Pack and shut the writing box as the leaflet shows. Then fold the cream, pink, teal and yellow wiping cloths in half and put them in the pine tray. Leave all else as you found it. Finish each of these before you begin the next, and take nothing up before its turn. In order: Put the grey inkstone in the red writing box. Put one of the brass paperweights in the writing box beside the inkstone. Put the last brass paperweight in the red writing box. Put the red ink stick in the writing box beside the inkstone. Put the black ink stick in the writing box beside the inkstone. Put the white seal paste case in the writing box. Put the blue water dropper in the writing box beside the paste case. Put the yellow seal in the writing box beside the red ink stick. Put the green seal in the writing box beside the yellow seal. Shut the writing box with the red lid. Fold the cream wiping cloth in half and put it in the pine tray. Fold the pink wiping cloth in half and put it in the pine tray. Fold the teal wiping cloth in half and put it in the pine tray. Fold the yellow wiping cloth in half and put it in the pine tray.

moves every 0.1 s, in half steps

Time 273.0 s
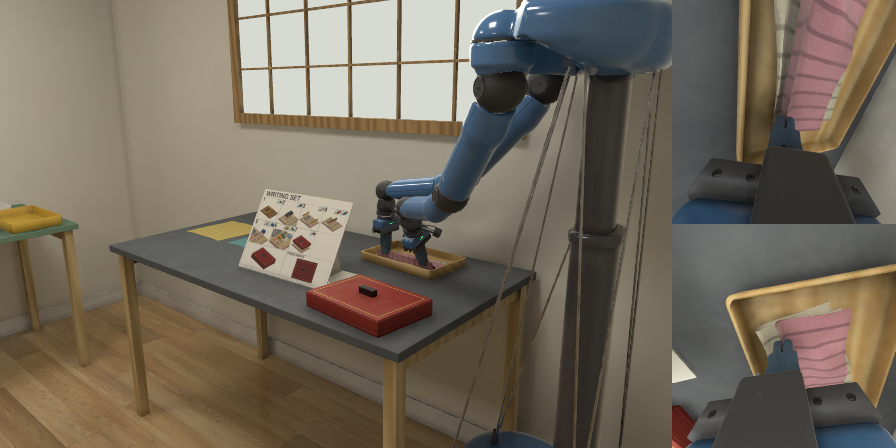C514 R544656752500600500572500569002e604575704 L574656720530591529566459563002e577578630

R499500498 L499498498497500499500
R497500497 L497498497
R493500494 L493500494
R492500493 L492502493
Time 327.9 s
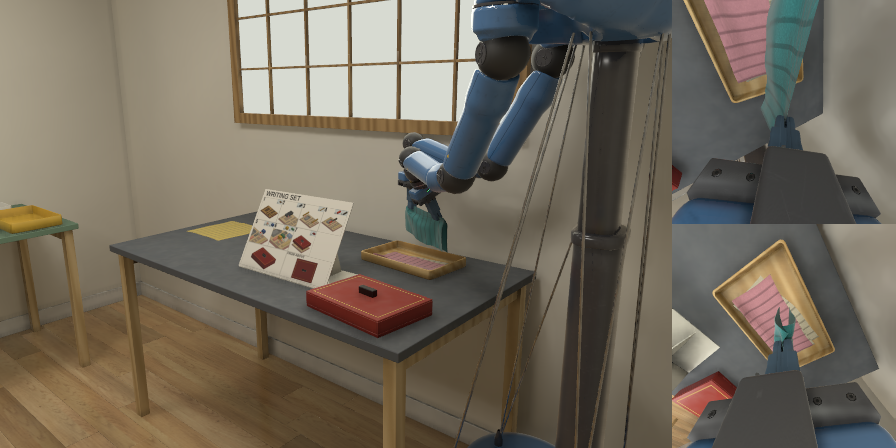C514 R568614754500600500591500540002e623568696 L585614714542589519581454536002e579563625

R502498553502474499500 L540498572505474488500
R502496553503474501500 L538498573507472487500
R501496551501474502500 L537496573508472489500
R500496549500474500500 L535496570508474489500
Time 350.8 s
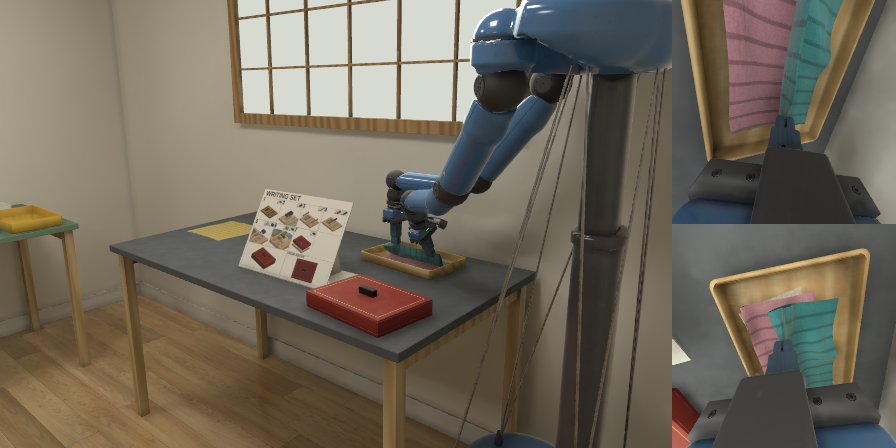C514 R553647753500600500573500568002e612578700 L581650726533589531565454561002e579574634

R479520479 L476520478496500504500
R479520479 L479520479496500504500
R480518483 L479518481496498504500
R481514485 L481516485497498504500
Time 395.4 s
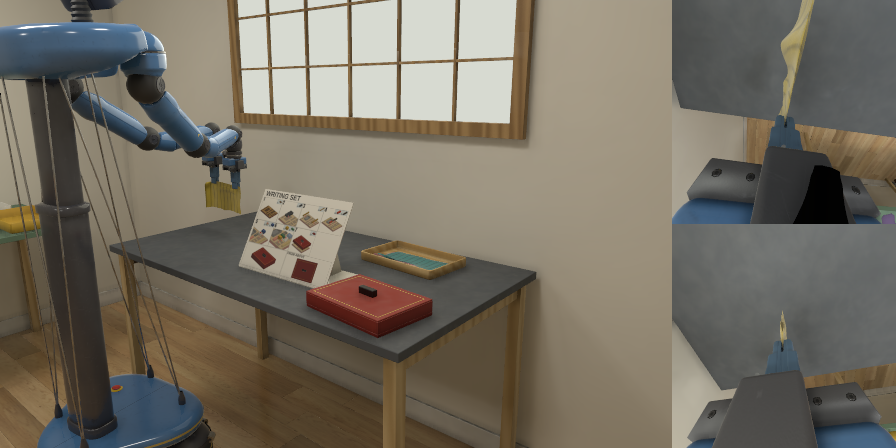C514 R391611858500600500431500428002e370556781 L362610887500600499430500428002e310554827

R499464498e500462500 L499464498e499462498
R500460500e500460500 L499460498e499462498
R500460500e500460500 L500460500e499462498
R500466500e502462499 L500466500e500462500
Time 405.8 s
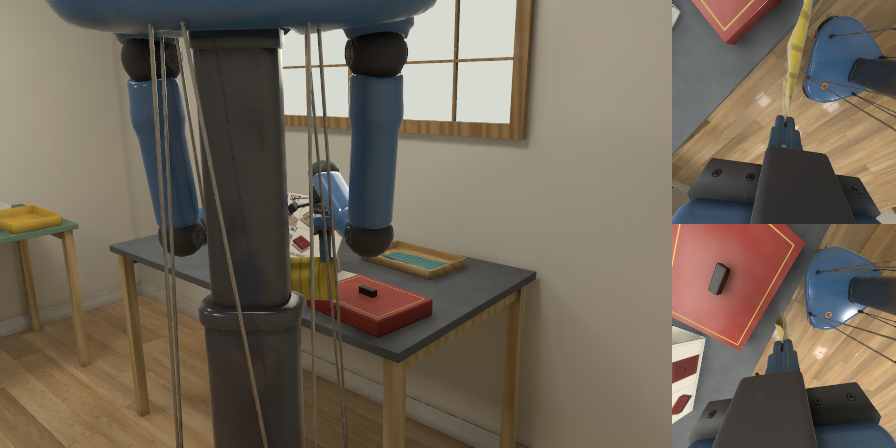C514 R492617610500600500492500400002e516578537 L452617614500600500492500400002e416579545

B478464511
B479465510
B479467510
B480469510
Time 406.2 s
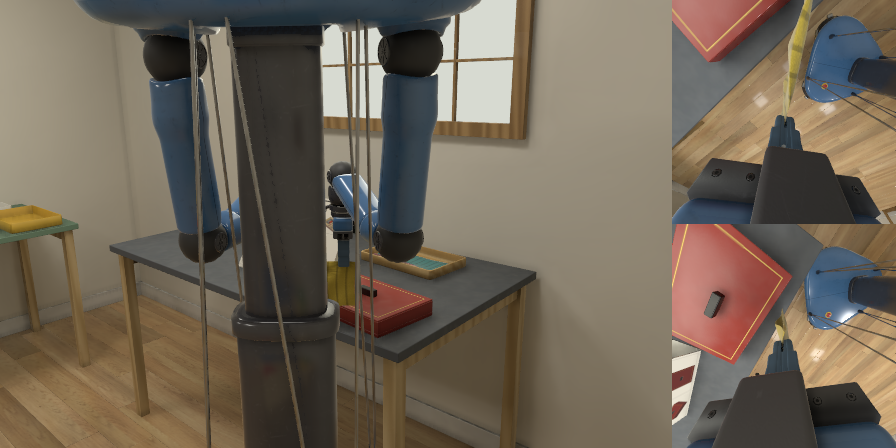C514 R505617600500600500496500400002e530578528 L465617601500600500496500400002e430579533

B481470510
B482471509
B482472509
B483473508
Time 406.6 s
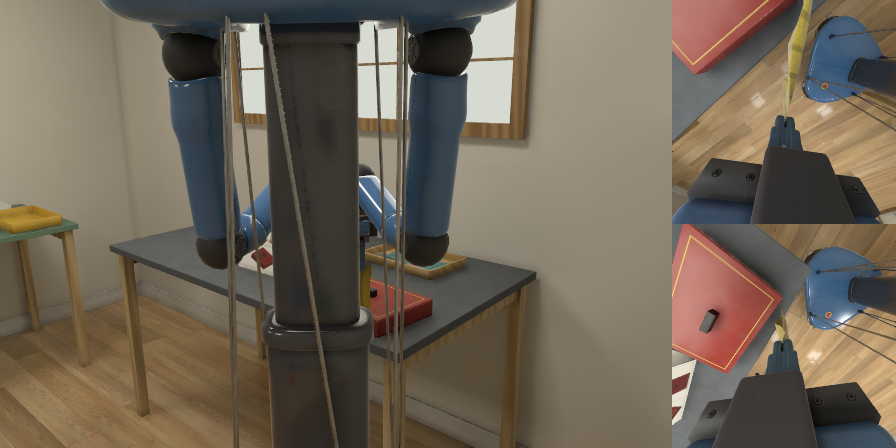C514 R514617592500600500498500400002e542578521 L474617592500600500498500400002e442579522

B484474508
B486476507
B487478507
B487480506
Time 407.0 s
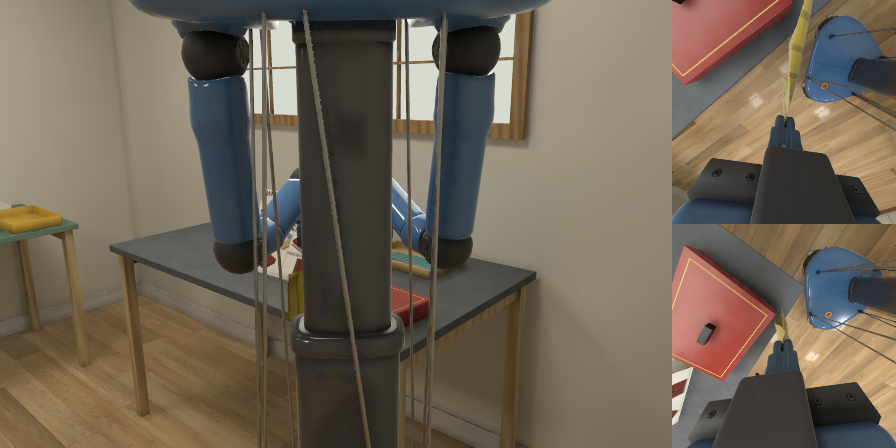C514 R523617586500600500501500400002e552578516 L483617585500600500501500400002e452579515

B488481506
B489483506
B490484505
B491486504
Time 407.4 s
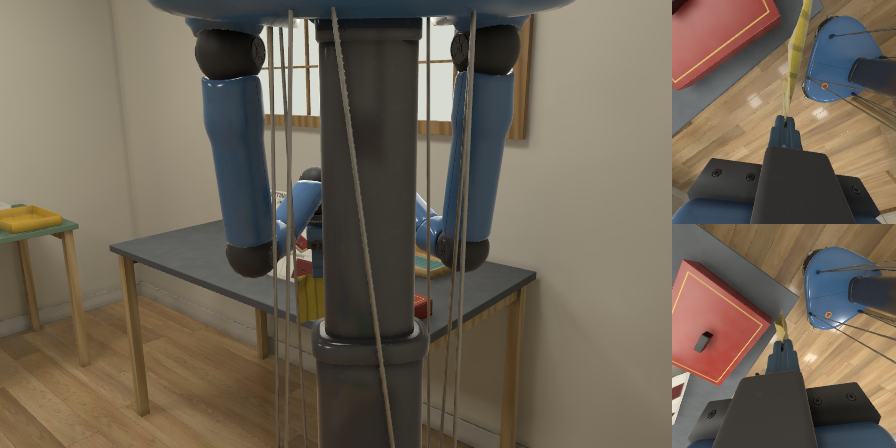C514 R528617582500600500502500400002e560578512 L488617581500600500502500400002e459579509

B492488504
B493489504
B494491503
B496493502
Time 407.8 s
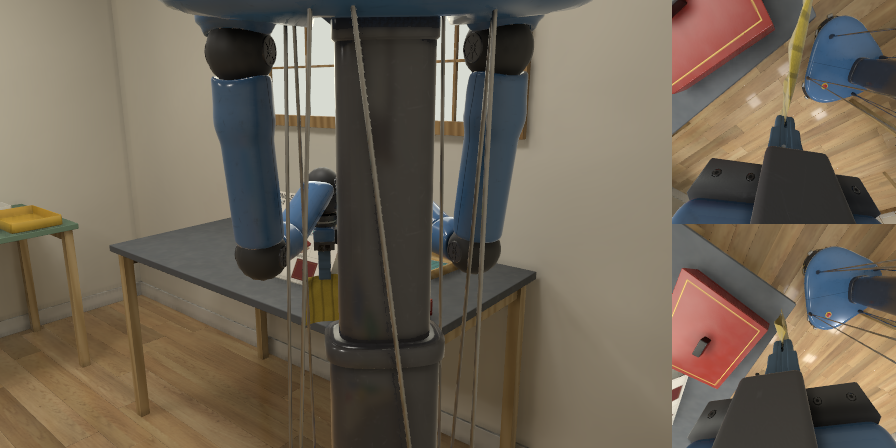C514 R532617579500600500503500400002e564578509 L492617578500600500503500400002e464579505

B497495501
B498496501
B498497501
hold
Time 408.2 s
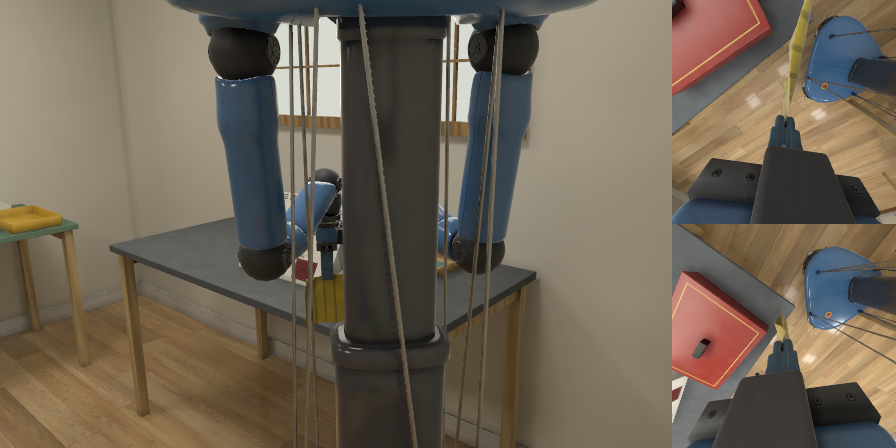C514 R533617578500600500504500400002e566578508 L493617576500600500504500400002e466579504

hold
hold
hold
B500498502
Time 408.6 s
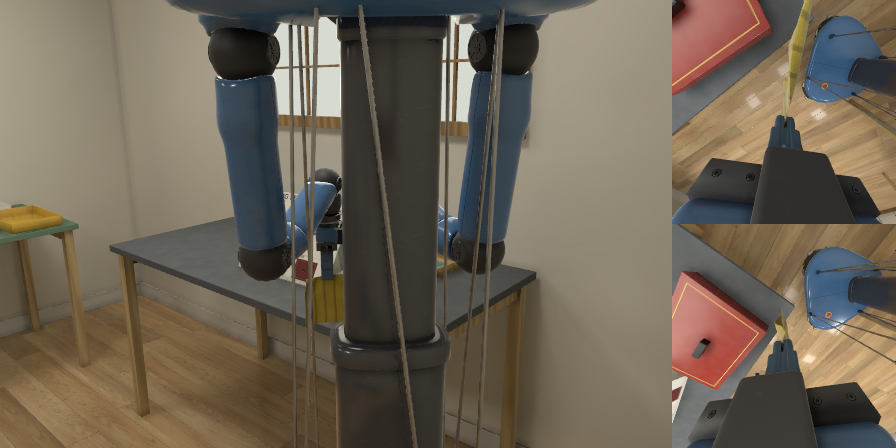C514 R533617578500600500504500400002e566578508 L493617576500600500504500400002e466579504

B501493505
B503486510
B504479515
B505472520
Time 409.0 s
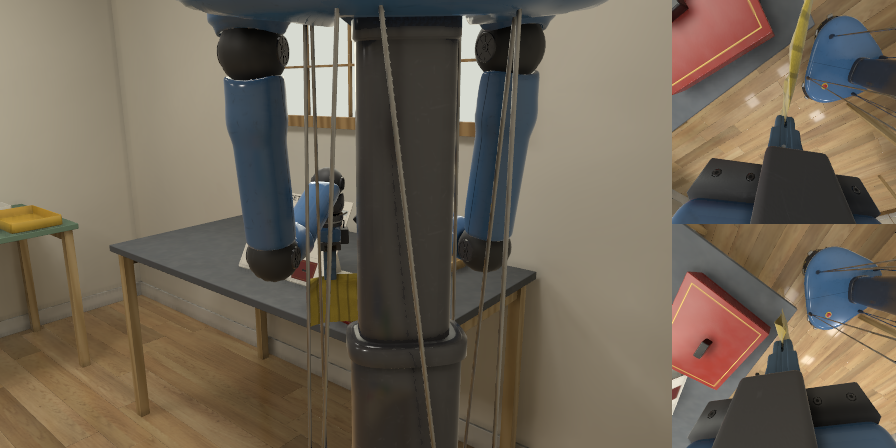C514 R536616580500600500507500400002e571578511 L496617577501600500507500400002e471579504

B507466524
B509461528
B509457532
B510452536
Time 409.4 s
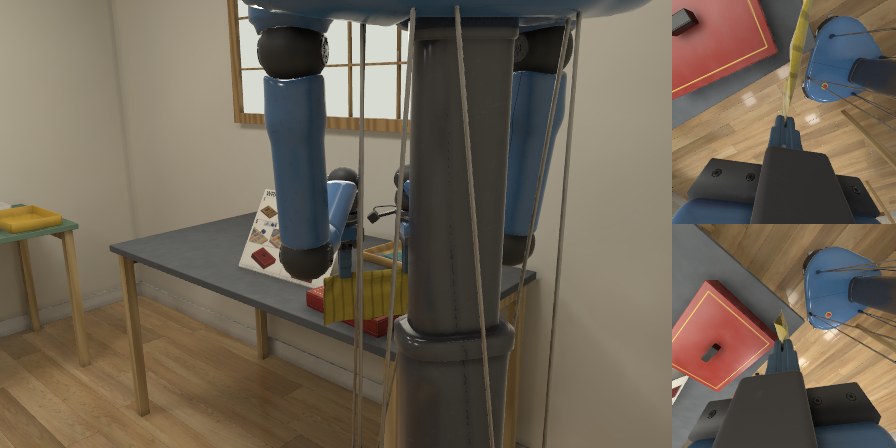C514 R544617586500600500516500401002e584578520 L505617579500600500516500401002e485579504

B512448539
B513444542
B513441544
B514438545
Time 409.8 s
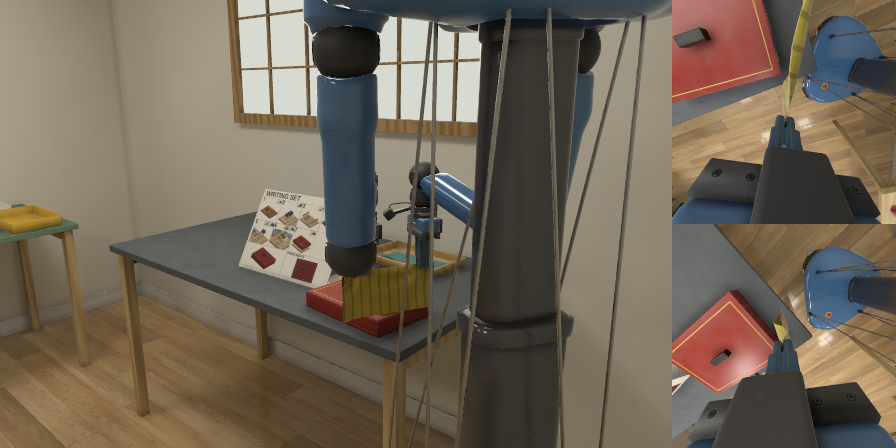C514 R555616596500600500529500404002e602578535 L517617584500600500529500404002e506579507

B515436547
B515434549
B515434549
B515434549
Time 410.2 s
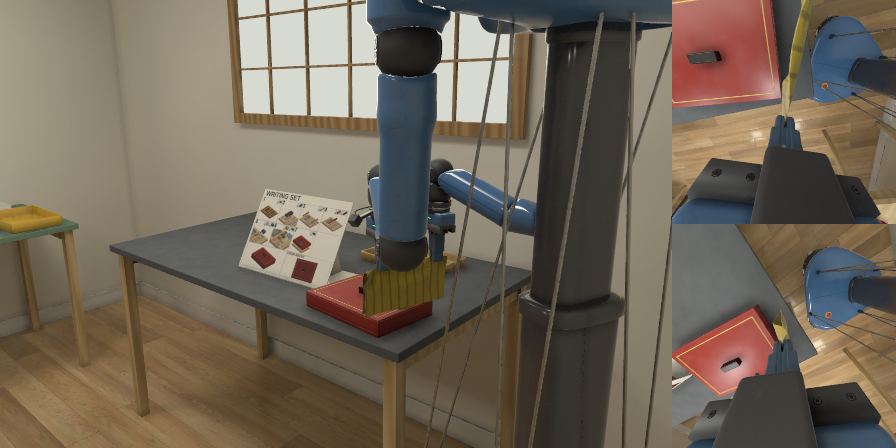C514 R566616609500600500543500410002e621578556 L530617592500600500543500410002e531579513

B515435548
B515435548
B514437546
B513440545
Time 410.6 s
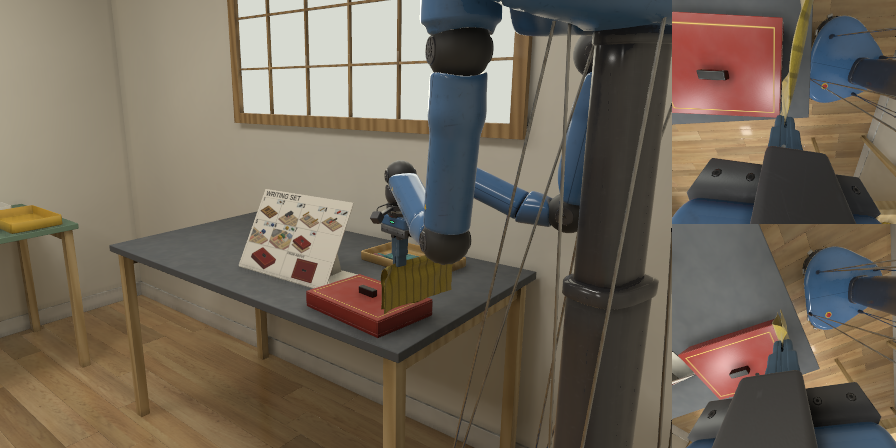C514 R574617623500600500556500417002e637578579 L541617601500600500556500417002e553579524

B513443542
B512447540
B511451537
B509456533
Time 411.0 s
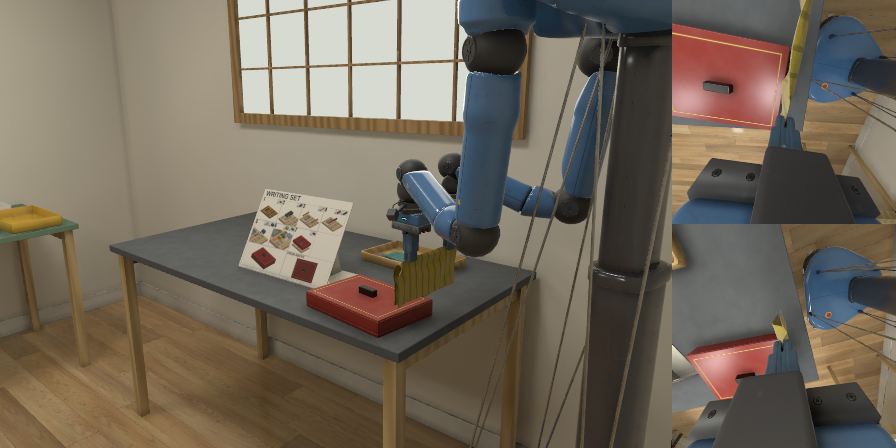C514 R579617636500600500565500424002e647578600 L548617609500600500565500424002e571579534

B508460529
B507466525
B506472521
B504478516
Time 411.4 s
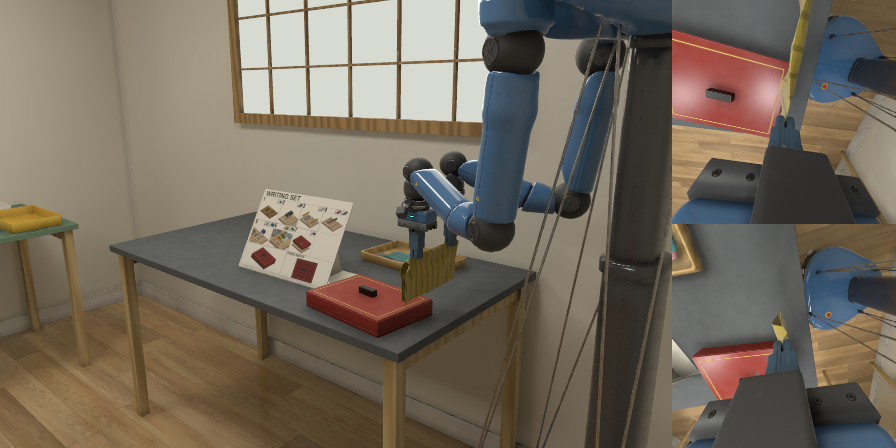C514 R581617643500600500570500429002e652578614 L552617615500600500570500429002e581579543

B503484511
B502491507
B501496503
B505494504
